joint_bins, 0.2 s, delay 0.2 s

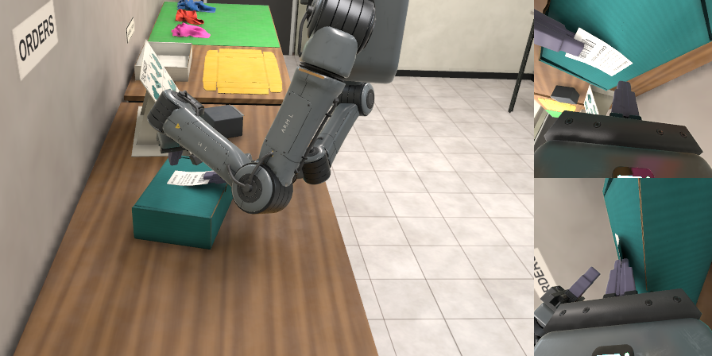R joints -16 6 -65 89 69 1 -82, 332 -21 111, 96 -7 -26, -26 2 -97, 0. L joints 17 19 -33 108 -73 -52 57, 420 11 175, 27 -45 -85, 86 51 0, 0. Torso joints 549. Base. Camera 79 1286 863, 7 -87 -49, -99 -10 5

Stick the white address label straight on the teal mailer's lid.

128 128 128 128 128 128 128 0 125 126 125 126 138 126 120 0 128 128 128 128
